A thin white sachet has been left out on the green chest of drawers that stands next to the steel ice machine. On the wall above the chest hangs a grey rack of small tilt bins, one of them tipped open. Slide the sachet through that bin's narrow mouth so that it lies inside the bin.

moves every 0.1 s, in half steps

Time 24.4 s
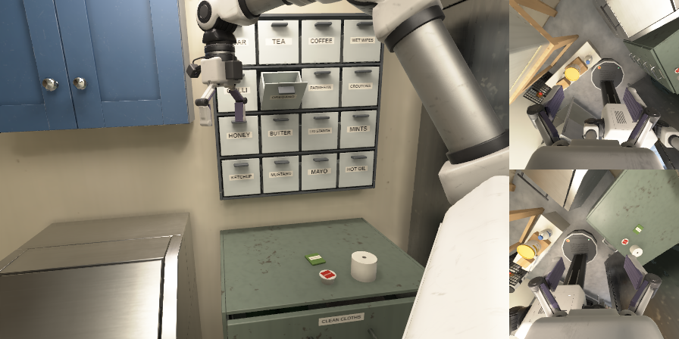C514 R480517407500600500560500580096e544463359 L405486308500600500560500580096e461469266

R501498498500500500492 L503500497
R509506502500502500500
R519520511500504500485
R536538522500510500500
R550556534500514500491
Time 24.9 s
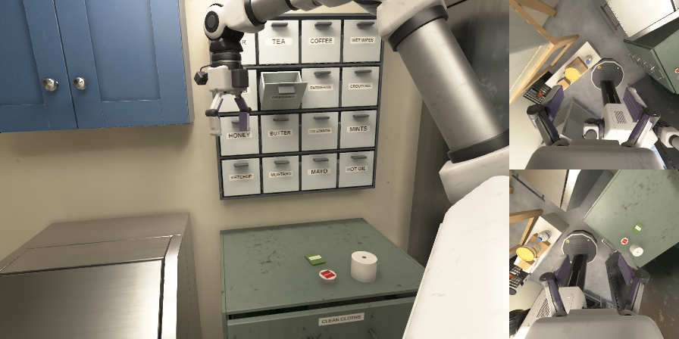C514 R485522410500600500564500577077e546463361 L405486308500600500560500580096e461469266

R562568541500518500500 L506498500
R566574545502518501500
R568578547502518501500
R568580544501518498500
R568582544501520498500
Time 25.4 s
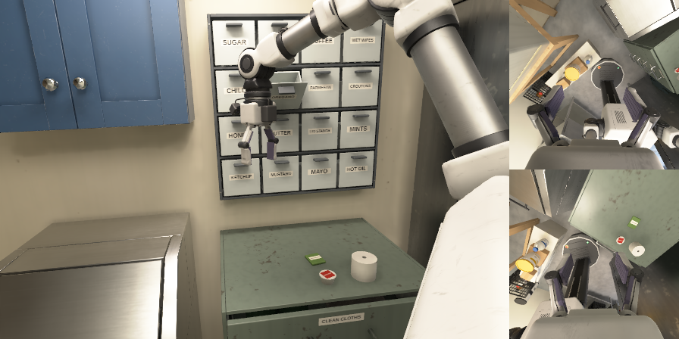C514 R501542422500600499575501566071e559464373 L406486308500600500560500580096e461469266

R565582544501520498500
R565582544501518498500
R565584544501518498500
R563584543503518500500
R562586541503518500500
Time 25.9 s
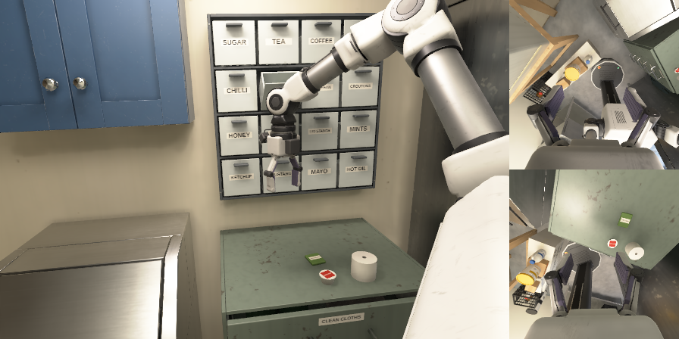C514 R516563433499600499585501553071e573472391 L406486308500600500560500580096e461469266

R560588540503518500500
R559590539501518498500 L501500496
R556590539503516497500
R554594538503516497500
R551596535503514497500
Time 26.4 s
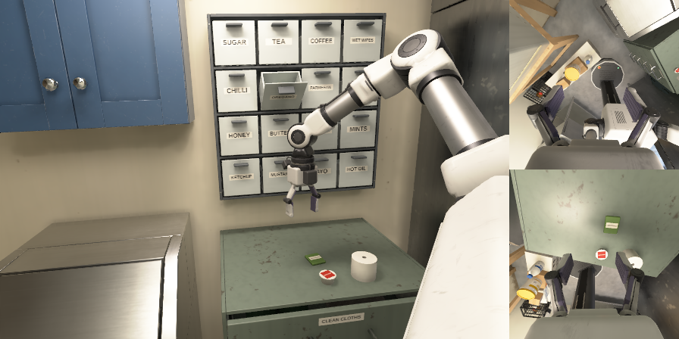C514 R530586443500600499591501541071e586488406 L406486308500600500560500580096e461469266

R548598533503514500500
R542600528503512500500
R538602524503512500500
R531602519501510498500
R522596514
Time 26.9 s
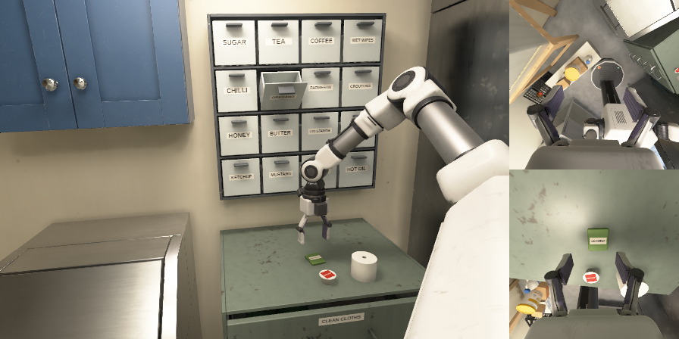C514 R538609449499600499595501533071e589504416 L406486308500600500560500580096e461469266

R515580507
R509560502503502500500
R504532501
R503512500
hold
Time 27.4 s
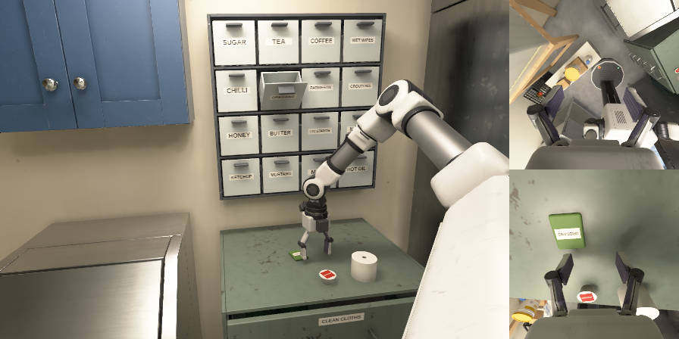C514 R540623451500600500595500531071e585511420 L406486308500600500560500580096e461469266

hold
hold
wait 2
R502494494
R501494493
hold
